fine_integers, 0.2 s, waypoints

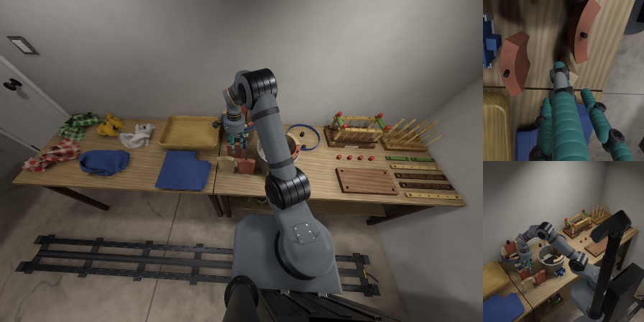R 548 240 198, -10 1 -99, -62 -78 6, 49. Base. Camera 10 173 900, 54 3 -84, 6 -100 0
54845,24044,19761,29399,-10283,-1598,4903,0,0,0

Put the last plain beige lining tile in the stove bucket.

53801,28292,17761,29957,-8599,-1628,4904,1,-3,1
